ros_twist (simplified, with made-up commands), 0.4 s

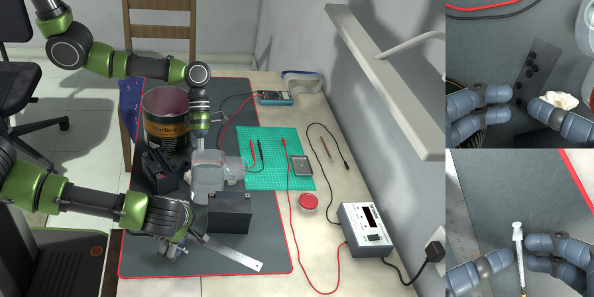R 500 -157 1, -4 2 -100, -46 -89 0, 10, tips 0 -14 128, 12 13 130, -12 13 130. L 535 154 56, 0 0 -100, 16 -99 0, 14, tips 0 16 129, 12 -15 131, -12 -15 131. Base. Camera 555 -709 862, 5 74 -67, 100 0 7

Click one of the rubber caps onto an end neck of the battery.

right_twist: {linear: {x: 0.000, y: 0.000, z: 0.000}, angular: {x: 0.00, y: 0.00, z: 0.00}}
right_gripper: {position: 0.024}
right_thumb: {thumb_x: 0.000, thumb_y: -0.002, thumb_z: 0.002}
right_index: {index_x: 0.000, index_y: 0.003, index_z: -0.001}
right_middle: {middle_x: 0.000, middle_y: 0.003, middle_z: -0.001}
left_twist: {linear: {x: 0.000, y: 0.000, z: 0.000}, angular: {x: 0.00, y: 0.00, z: 0.00}}
left_gripper: {position: 0.014}
left_thumb: {thumb_x: 0.000, thumb_y: 0.000, thumb_z: 0.000}
left_index: {index_x: 0.000, index_y: 0.000, index_z: 0.000}
left_middle: {middle_x: 0.000, middle_y: 0.000, middle_z: 0.000}
cmd_vel: {linear: {x: 0.000, y: 0.000}, angular: {z: 0.000}}
